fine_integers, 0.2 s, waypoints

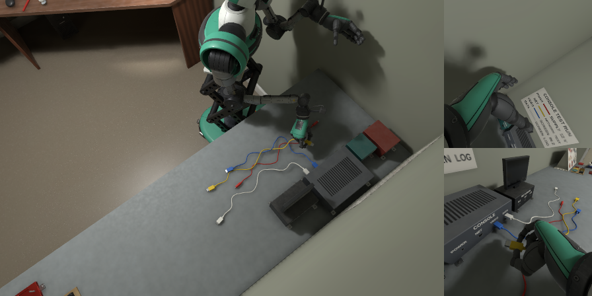R 451 -296 54, 49 -13 -86, -30 -95 -3, 6, tips 18 32 107, 19 60 109, 7 45 62, -10 43 56, -22 42 51. L 476 9 436, 50 -86 -12, -85 -51 11, 96, tips 15 12 123, 21 -106 124, 4 -106 125, -13 -107 122, -28 -104 102. Base. Camera 324 -968 1465, -17 35 -92, 95 32 -6
45087,-29630,5442,29424,-4692,8036,557,1799,3174,10675,1944,5985,10905,658,4475,6237,-1006,4286,5616,-2183,4184,5095,47578,892,43638,17198,-8658,14356,9600,1504,1201,12308,2109,-10569,12422,398,-10623,12529,-1253,-10684,12157,-2814,-10440,10221,0,0,0

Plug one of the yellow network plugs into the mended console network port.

49494,-29839,2180,27725,-9105,7253,0,1912,4055,10277,2051,4893,10291,657,4485,6329,-962,4190,5595,-2131,4135,5154,47603,904,43610,17245,-8768,14267,9600,1503,1201,12308,2111,-10569,12422,398,-10623,12529,-1256,-10684,12157,-2816,-10439,10221,-35,22,-3
